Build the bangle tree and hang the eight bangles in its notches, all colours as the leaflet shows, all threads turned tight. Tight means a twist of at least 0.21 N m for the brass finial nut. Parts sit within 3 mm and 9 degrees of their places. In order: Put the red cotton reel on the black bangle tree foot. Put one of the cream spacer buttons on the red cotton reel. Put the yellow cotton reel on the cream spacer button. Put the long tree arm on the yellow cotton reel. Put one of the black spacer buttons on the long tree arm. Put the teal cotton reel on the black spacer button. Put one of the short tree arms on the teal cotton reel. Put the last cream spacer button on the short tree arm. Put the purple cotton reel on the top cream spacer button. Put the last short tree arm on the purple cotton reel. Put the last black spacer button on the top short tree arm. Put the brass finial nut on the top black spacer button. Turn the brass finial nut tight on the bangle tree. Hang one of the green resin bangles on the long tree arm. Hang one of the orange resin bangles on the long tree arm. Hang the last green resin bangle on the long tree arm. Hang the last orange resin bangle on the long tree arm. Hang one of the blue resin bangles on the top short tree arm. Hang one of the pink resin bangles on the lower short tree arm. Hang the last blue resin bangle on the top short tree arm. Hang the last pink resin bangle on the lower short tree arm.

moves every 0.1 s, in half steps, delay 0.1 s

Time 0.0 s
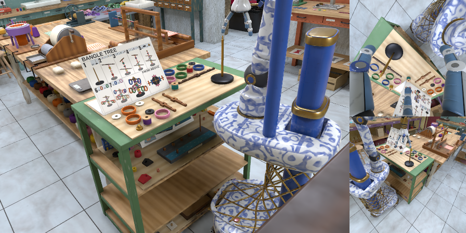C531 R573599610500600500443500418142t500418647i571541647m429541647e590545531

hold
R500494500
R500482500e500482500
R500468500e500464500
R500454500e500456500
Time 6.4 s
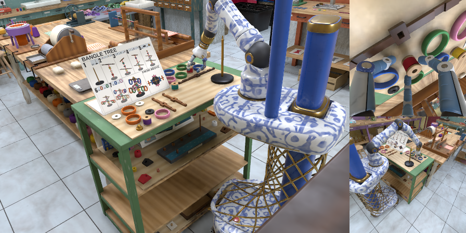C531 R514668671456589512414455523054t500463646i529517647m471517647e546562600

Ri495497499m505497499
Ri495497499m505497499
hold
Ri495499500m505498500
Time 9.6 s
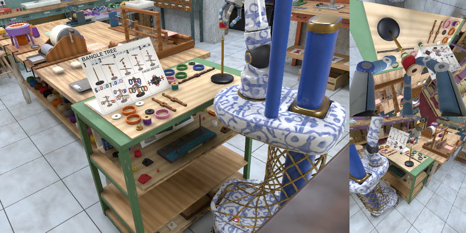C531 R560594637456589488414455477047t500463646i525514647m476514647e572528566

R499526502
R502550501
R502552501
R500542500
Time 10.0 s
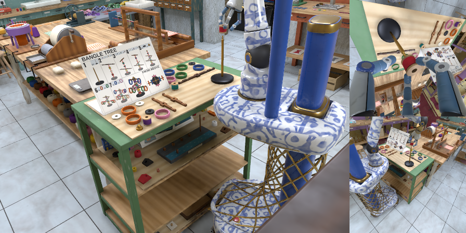C531 R560601637456589488414454477047t500463646i525514647m476514647e571528567

R500536500
R500534500
R500538500
R500546500e487508516
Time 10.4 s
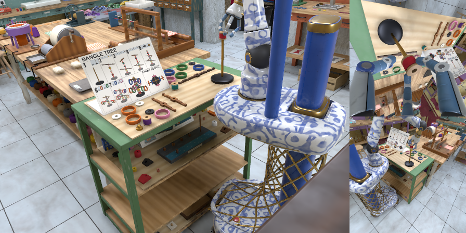C531 R560609637456589488414454477047t500463646i525514647m476514647e571529569

R502564501
R500580500498500499500
R503588499
R502588501
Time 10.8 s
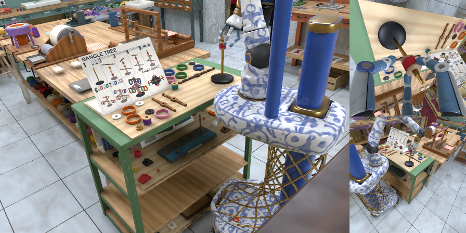C531 R560624638456589487414454477047t500463646i525514648m476514647e568532575

R500588500
R501588498
R501588498
R500586500
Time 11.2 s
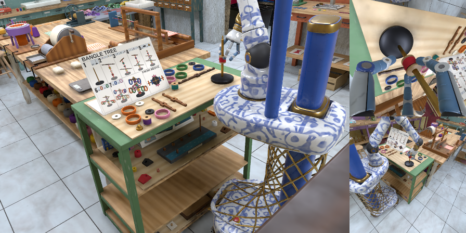C531 R560644638456589486414454477047t500463646i525515648m476514647e567538584

R500580500
R503570499e492532535
R503550499
R500530500
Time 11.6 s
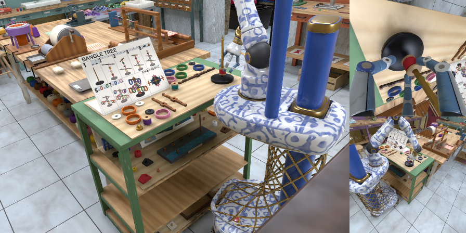C531 R560660638456589486414454477047t500463646i525515647m476514647e566546593

R500512500
R500502500
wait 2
Ri496499499m504499499
Ri499500500m500499500
Rt500499500i501500500m499500500
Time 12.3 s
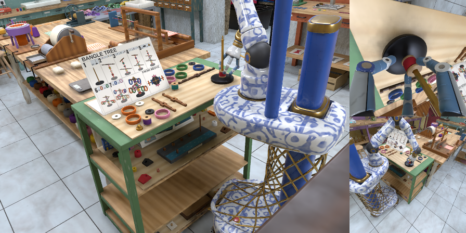C531 R560663638456589487414454477047t500463646i525515647m476515647e566548595

Rt500498500i501501500m499501500
R500492500t500497500i502501500m498502500
R500480500t500496500i502502500m498502500
R500462500t500498500
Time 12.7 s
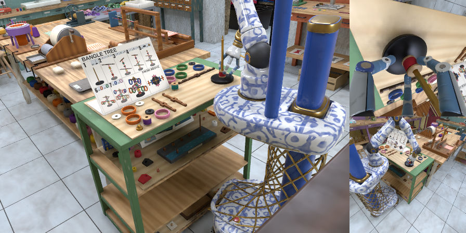C531 R560662638456589487414454477051t500461646i527516648m474515647e565547595

R500452500t500501500i505503499m495503499
R500466500t500502500
R500488500500500500500t500503500i503501499
Rt500503500m498501500
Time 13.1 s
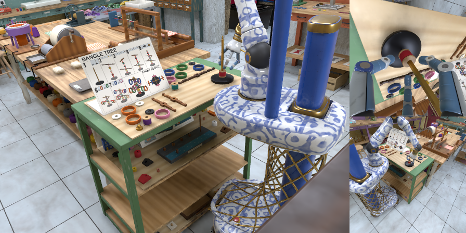C531 R560654638456589487414455477058t500460646i531519647m470518646e566543590

hold
Rt500501500i501500500
Rt500494502i506503502m494503502
Rt500479504i518510504m482510504
Rt500464502i528516502m472516502
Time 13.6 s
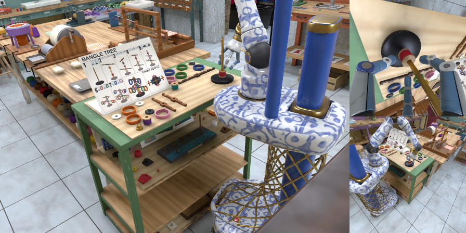C531 R560654638456589487414455477061t500462647i533519647m467519647e566543590

Rt500464498i531518498m470517498
Ri523513496m477513496
Rt500489497
hold
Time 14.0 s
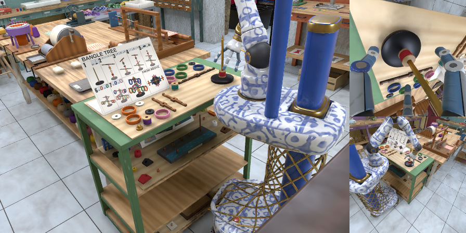C531 R560654638456589487414455477138t500421648i566538648m434538648e566543590

hold
hold
R500472500t500506500i498499500m503498500
R498438499t500512500i493496500m508496500
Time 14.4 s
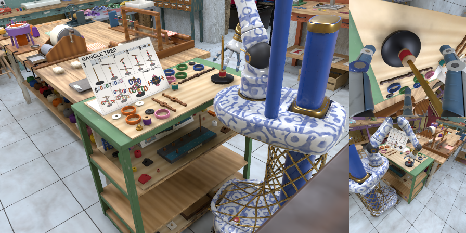C531 R560654638456589487414455477142t500417646i571541647m429541647e566543590

R498410499499504497500t500512500i490494500m510494500
R495396497498508496500t500510500i490495500m510494500
R479394489494514494500t500506500i491495500m510494500
R461400479492520490500t500505500i491495500m510494500
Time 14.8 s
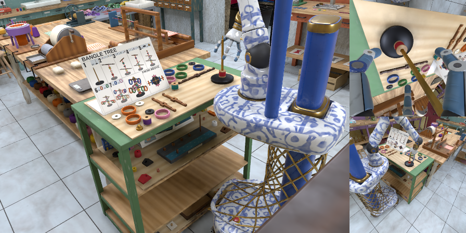C531 R559637637458590489412456480123t500431647i561535647m440535647e567535580

R436420466492522487500t500504500i491494500m510494500
R420442455492522487500t500506500i491494500m510494500
R408466447490522489500t500507500i490494500m510494500
R402486446492524490500t500508500i490495500m510494500
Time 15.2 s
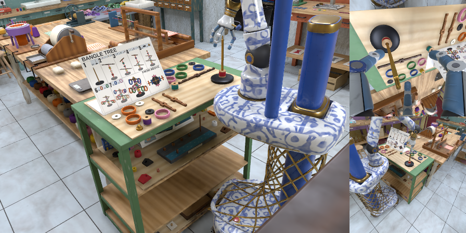C531 R547620631464593490407464497101t500438647i550528647m452527647e567528563

R400502445493524488500t500508500i490495498m510494495
R401512443493524488500t500508500i490494494
R403520444495524490500t500508500i496497498m505498495
R405524445495524490500t500509498i496498495m502499497
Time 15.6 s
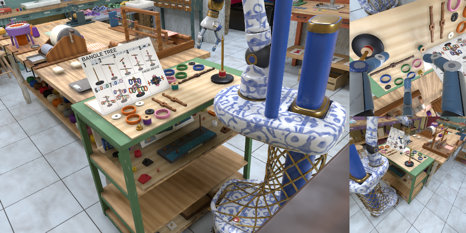C531 R526619619471595492405472515074t500448647i537522645m464520643e565525554

R405528445497524491500t500511493i498499497
R405534445497524491500t500502500i495497497m504498498
R406538446497524491500t500502499i500500499m500500499e445512493
R407538449497526491500t500502497m499500500
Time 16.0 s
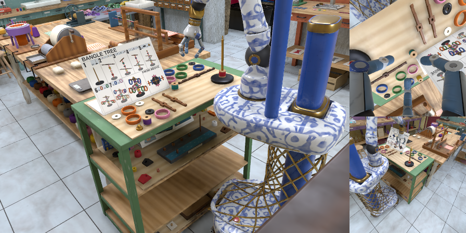C531 R506626607478597494407481533062t500459643i533519640m467519640e559526552

R410540448498526492500
R410544448498526492500t500502497
R410548448498526492500
R411550449498524492500
